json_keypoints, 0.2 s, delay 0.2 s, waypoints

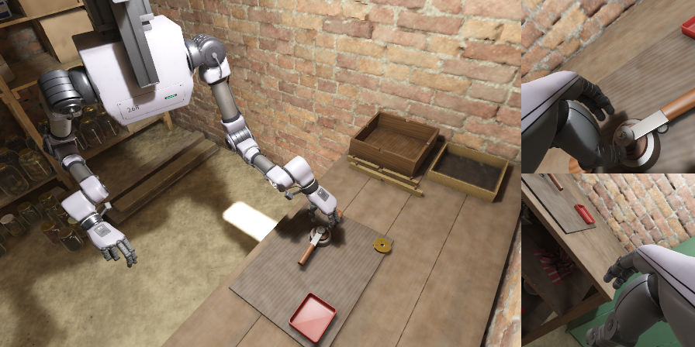R 292 -278 140, 35 -6 -93, 82 51 28, 68, tips 15 5 125, 24 89 126, 5 88 125, -11 40 66, -27 37 60. L 506 359 100, 0 1 -100, -90 -43 0, 45, tips 15 -17 124, 23 -77 125, 5 -77 125, -11 -40 66, -27 -38 59. Base. Camera 1040 -135 982, -67 34 -66, 51 86 -8
{"right": {"points": [249.6, -270.9, 252.6, 255.7, -300.2, 128.3, 327.8, -255.6, 152.6], "thumb": [15.2, 5.2, 124.6], "index": [24.3, 88.6, 125.6], "middle": [5.0, 88.2, 125.3], "ring": [-11.3, 40.2, 66.2], "little": [-27.0, 37.5, 59.6]}, "left": {"points": [506.2, 357.9, 219.5, 476.3, 344.8, 99.5, 535.4, 372.6, 99.5], "thumb": [15.1, -16.8, 124.5], "index": [23.2, -77.2, 125.3], "middle": [5.0, -77.1, 125.2], "ring": [-11.3, -40.3, 65.9], "little": [-27.1, -37.8, 59.2]}, "base": [0.0, 0.0, 0.000]}

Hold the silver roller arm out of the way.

{"right": {"points": [250.1, -270.9, 252.8, 256.2, -300.4, 128.5, 328.6, -255.6, 152.9], "thumb": [15.3, 5.4, 124.4], "index": [24.4, 88.7, 125.5], "middle": [5.0, 88.4, 125.3], "ring": [-11.3, 40.2, 65.5], "little": [-26.9, 37.1, 59.5]}, "left": {"points": [506.0, 358.2, 216.9, 476.1, 344.5, 96.9, 535.4, 372.8, 96.8], "thumb": [15.1, -17.7, 124.5], "index": [23.1, -77.1, 125.1], "middle": [5.0, -76.1, 125.1], "ring": [-11.6, -40.6, 65.2], "little": [-27.2, -37.8, 59.3]}, "base": [0.0, 0.1, 0.000]}
